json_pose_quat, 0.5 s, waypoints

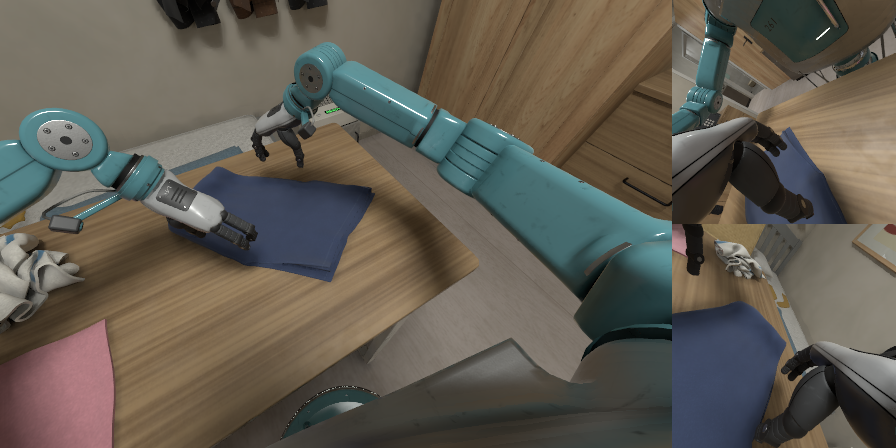R 655 -65 357, 5 -3 -100, 60 80 1, 75, tips 15 2 124, 21 92 125, 4 91 125. L 479 81 357, 14 -10 -98, 55 84 0, 75, tips 15 -2 125, 21 -92 125, 4 -92 125. Base. Head -20 54. Camera 182 -26 731, 55 -20 -81, -34 -94 0
{"right": {"position": [0.655, -0.065, 0.357], "rotation": [0.026, 0.316, 0.948, -0.006], "gripper": 0.075, "thumb": [0.015, 0.002, 0.124], "index": [0.021, 0.092, 0.125], "middle": [0.004, 0.091, 0.125]}, "left": {"position": [0.479, 0.081, 0.357], "rotation": [0.083, 0.284, 0.955, -0.026], "gripper": 0.075, "thumb": [0.015, -0.002, 0.125], "index": [0.021, -0.092, 0.125], "middle": [0.004, -0.092, 0.125]}, "base": [0.000, 0.000, 0.000], "head": [-0.351, 0.941]}

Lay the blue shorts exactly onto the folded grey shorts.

{"right": {"position": [0.655, -0.064, 0.357], "rotation": [0.026, 0.316, 0.948, -0.007], "middle": [0.004, 0.092, 0.125]}, "left": {"rotation": [0.084, 0.283, 0.955, -0.026], "thumb": [0.015, -0.001, 0.125]}, "base": [0.000, 0.002, -0.047]}
